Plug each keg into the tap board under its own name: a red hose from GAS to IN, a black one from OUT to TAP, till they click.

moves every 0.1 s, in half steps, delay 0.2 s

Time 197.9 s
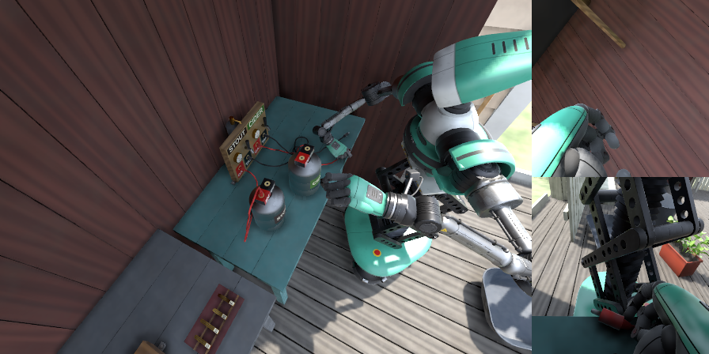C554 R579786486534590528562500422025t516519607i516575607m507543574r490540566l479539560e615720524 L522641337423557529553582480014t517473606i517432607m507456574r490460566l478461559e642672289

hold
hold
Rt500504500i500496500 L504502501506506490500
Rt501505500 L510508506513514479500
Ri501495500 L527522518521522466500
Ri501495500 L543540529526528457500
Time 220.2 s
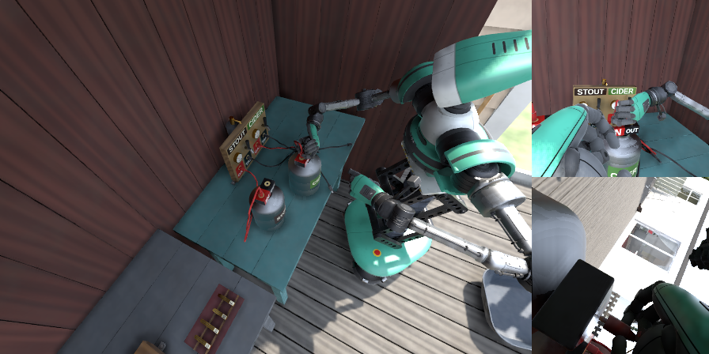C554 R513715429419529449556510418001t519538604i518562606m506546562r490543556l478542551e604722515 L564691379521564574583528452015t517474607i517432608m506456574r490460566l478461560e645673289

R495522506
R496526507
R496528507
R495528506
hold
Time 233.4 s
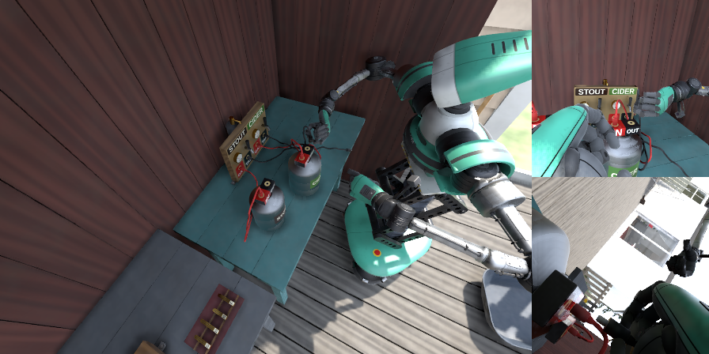C554 R522704441413516454548513413002t519535605i518559606m506545562r490543556l478542551e614694539 L564691379521564574583528453015t517474607i517432608m506456574r490460566l478461560e646673290

hold
hold
R503500500
hold
hold
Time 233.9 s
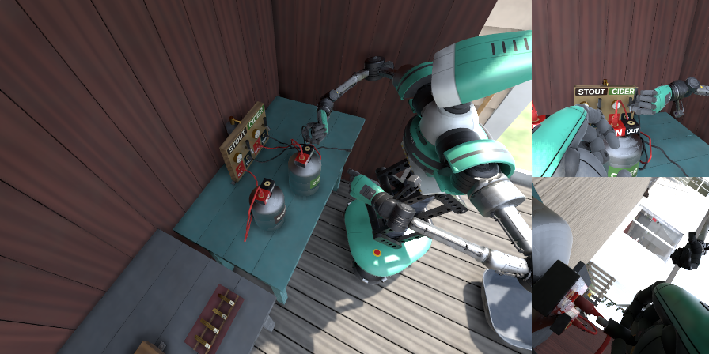C554 R521704442412515455547513413002t518535605i518559606m506545562r490543556l478542551e614694539 L564691379521564574583528453015t517474607i517432608m506456574r490460566l478461560e646673290

hold
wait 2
R499516502497500497500
R500532503494500495500
R502536504494500495500
R502526504495500496500
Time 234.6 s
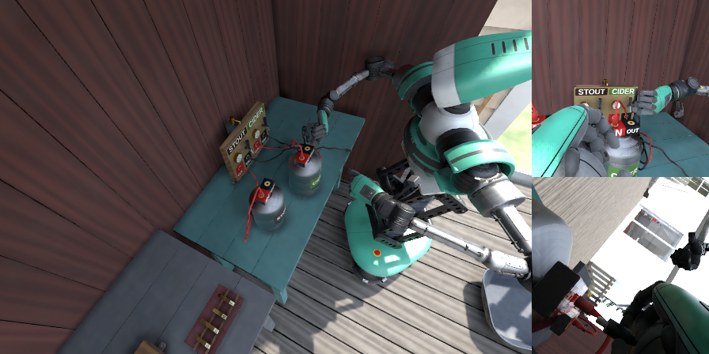C554 R521706442412516455547511412002t518535605i518559606m506545562r490543556l478542551e615696538 L564691379521564574583528453015t517474607i517432608m506456574r490460566l478461560e646673290

R500516503
hold
hold
hold
hold
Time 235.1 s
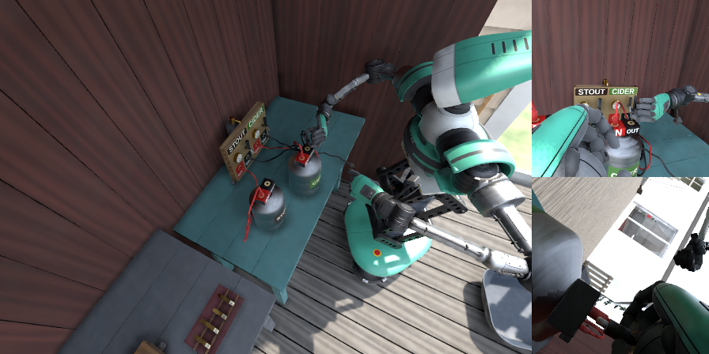C554 R521711443413517454547507412002t518535605i518559606m506545562r490543556l478542551e616698538 L564691379521564574583528453015t517474607i517432608m506456574r490460566l478461560e646673290

hold
hold
R498504499494500495500
R497510497489500491500
R497514497
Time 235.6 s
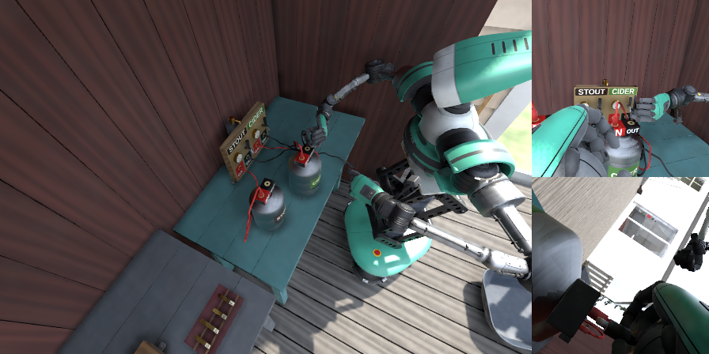C554 R521711443413517454547507412002t518535605i518559606m506545562r490543556l478542551e616698538 L564691379521564574583528453015t517474607i517432608m506456574r490460566l478461560e646673290

R500516500
R500514500500500500500
R500514500
R500510500
hold
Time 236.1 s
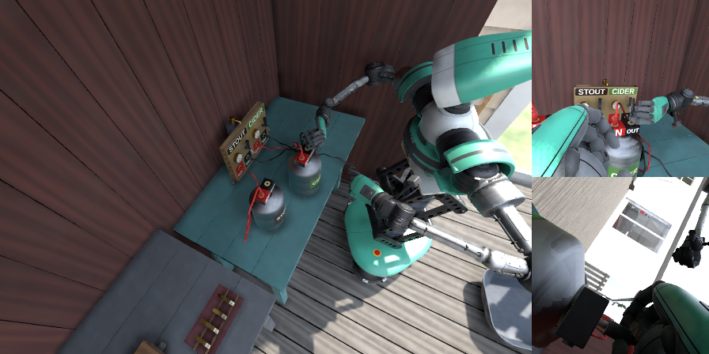C554 R520715442413518454547501412002t517535605i518559606m506545562r490543556l478542551e616701537 L564691379521564574583528453015t517474607i517432608m506456574r490460566l478461560e646673290

hold
hold
R498510506495500496500
R496516507491500495500
R495522509490500494500
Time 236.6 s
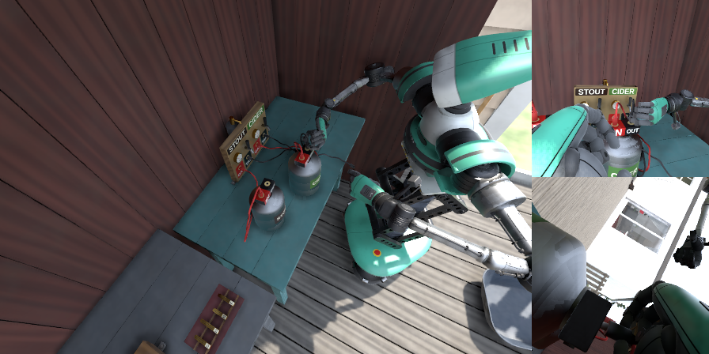C554 R521715442413518453547501412002t516535605i518560607m506545562r490543556l478542551e616702537 L564691379521564574583528453015t517474607i517432608m506456574r490460566l478461560e646673290

R494526510494500495500
R494526510497500497500
R494528510
R493528508t506521486
R493526508
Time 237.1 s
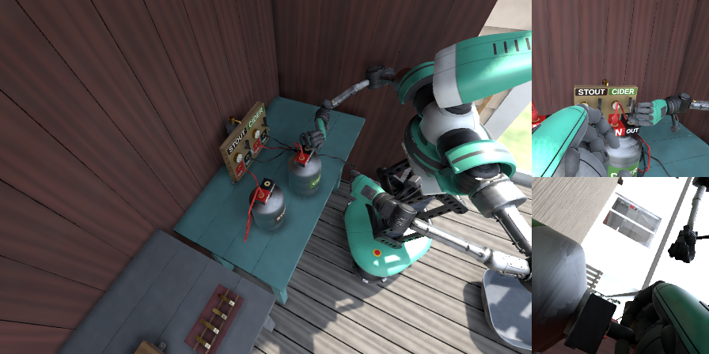C554 R520717443414518452548493412002t514536604i518560607m506545562r490543556l478542551e617705536 L564691379520564574583528453015t517474607i517432608m506456574r490460566l478461560e646673289

hold
hold
hold
R495528506506500502500
R493532508509500502500
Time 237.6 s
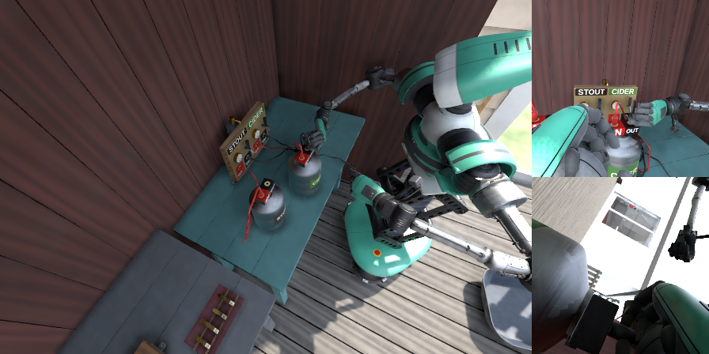C554 R520717443414518452547493412002t514536604i518560607m506545562r490543556l478542551e617705536 L564691379520564574583528453015t517474607i517432608m506456574r490460566l478461560e646673289

R493534508509500502500
R493530508507500504500
R495530509
R495530509
hold
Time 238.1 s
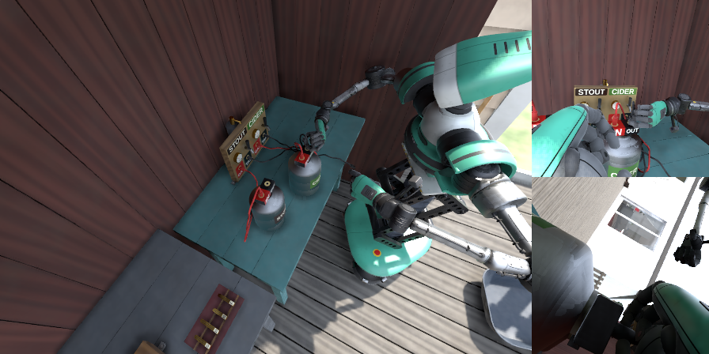C554 R520719443414517453548498412002t514536604i518561607m506545562r490543556l478542551e616704536 L564691379520564574583528453015t517474607i517432608m506456574r490460566l478461560e646673289

hold
R496520505
R497510503
R497500500
R497494497
R498494499
hold
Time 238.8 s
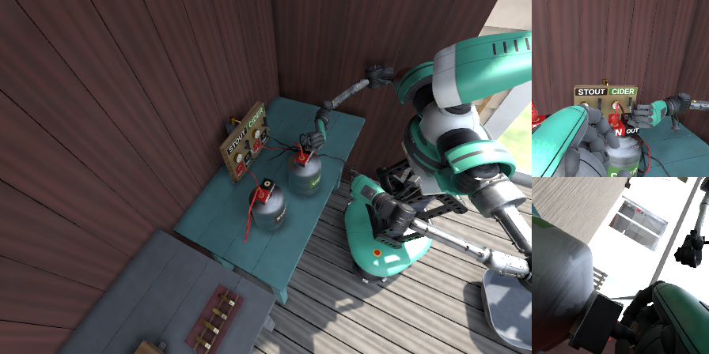C554 R520718443414519453548498412002t516536604i518560607m506545562r490543556l478542551e616703536 L564691379521564574583528453015t517474607i517432608m506456574r490460566l478461560e646673290

hold
R498496499500500500500t502511494i503487493
Rt499500500i500499500
Rt499499500i499500500
Rt499498500i497501500
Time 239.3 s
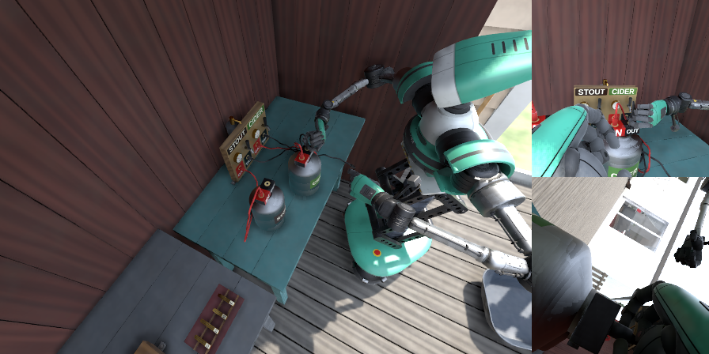C554 R520717443414518453548498412003t518535605i522561608m506545562r490543556l478542551e616703536 L564691379521564574583528453015t517474607i517432608m506456574r490460566l478461560e646673290

Rt499498500i499501499
Rt499497500i499502499
Rt499497500i499502499
hold
R505500507t500498500m500499504r500499502l500499501 L502510510499506502500
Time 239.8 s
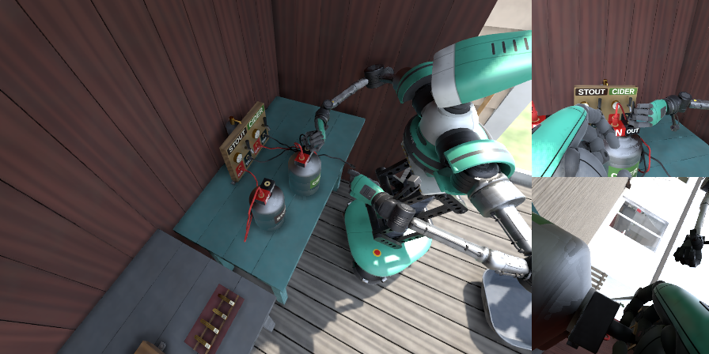C554 R520717442414518453548499412008t516531605i518564607m506545562r490543556l478542551e616703536 L564691379521564574583528453015t517474607i517432608m506456574r490460566l478461560e646673289

R511496518501500498500t501499501i500500501m500499506r500500504l500499503 L503528527496514505500
R529488525504498495500t501496501i499503501r500499504l501497504 L507554551497528510500
R552478529505496494500t501497501m500500506r500498507l501499505 L513580574494542519500
R559464527508494488500m500500505r500498505 L520600591495552527500
R543448526511492484500m500499505r500500503l500500503 L527606594500552534500
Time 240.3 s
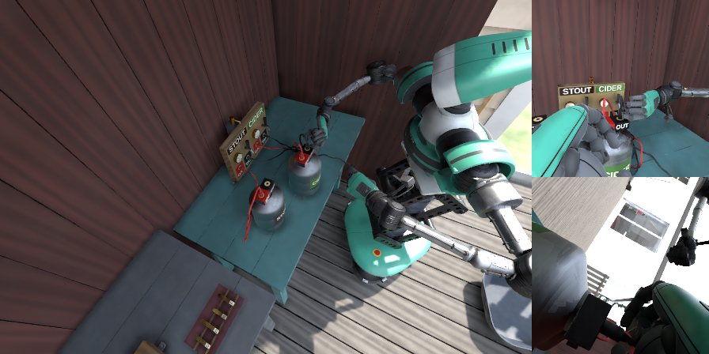C554 R526715447415521452549499413013t517527606i517567608m506544569r490542561l479539555e621697540 L565701388529567568571532438015t517474607i517432608m506456574r490460566l478461560e634674289

R515434529514488480500r500500502 L531608593504548538500
R489428535515488479500l500500502 L534608590509542542500
R474428543515490479500m500500501 L537610589512536544500
R467434551514490480500r500499501 L539610586512532547500
R466446561514490480500 L542610586514528551500e458594549
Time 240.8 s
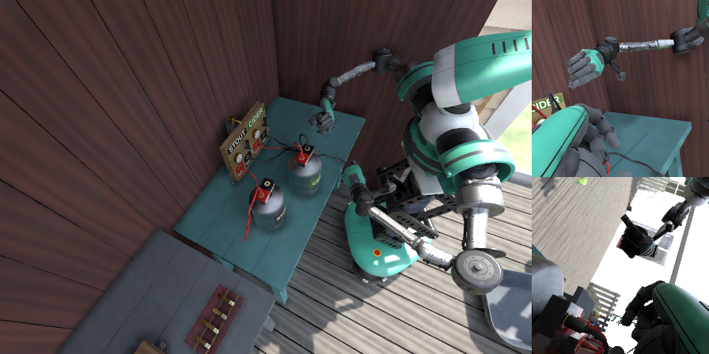C554 R529700455424540449556501417014t517527606i517568608m506543574r490541565l478539559e620687543 L573728411531575559527552419015t517474607i517432608m506456574r490460566l478461560e608687297

R467458569514490480500 L545608586516524556500
R467474575513490482500 L546608584517520557500
R468488578511490484500 L548610583515516560500
R466504579509492487500 L548610583513514561500
R466514579508496491500 L549610581512510563500e524592568
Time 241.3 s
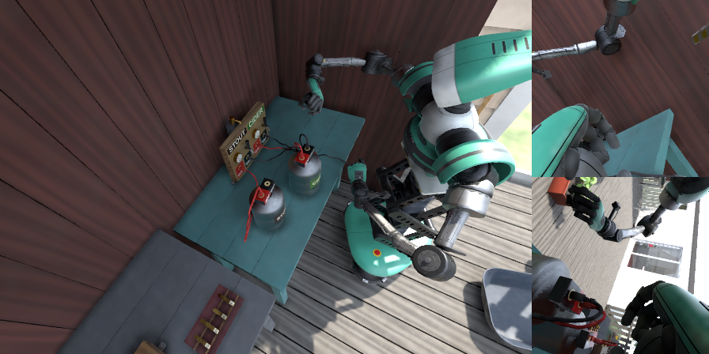C554 R521691472437557448564500423014t517527606i517568608m506543574r490540566l478540559e609686538 L584756434507576565482565426015t517474607i517432608m506456574r490460566l478461560e602712311

R466526576507498492500 L548610583512508563500e535590572
R467532575505498494500 L545612583509504560500
R470534566505496494500 L535600580505502546500
R473530556 L517578567
R482520537503500497500 L502548547501500508500
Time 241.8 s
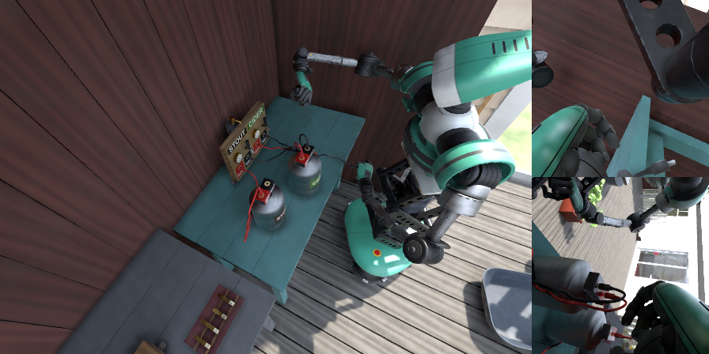C554 R513698491443564449566500425014t517527606i517568608m506543574r490540566l478540559e601686534 L594784455475565572447553433015t517474607i517432608m506456574r490460566l478461560e612735330

L499522520
R499502502503500500500 L500504503500500500500
hold
hold
hold
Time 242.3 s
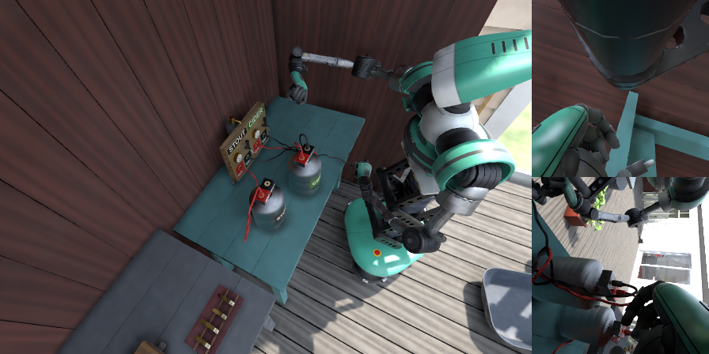C554 R510700496444566450567500426014t517527606i517568608m506543574r490540566l478540559e598686532 L594790461473564572446551434015t517474607i517432608m506456574r490460566l478461560e615739337

L490508518t499503500i499498500
L481518531i499497500
L476522540e485510551
L477522539t500501500i500499500e485508548
L480516533
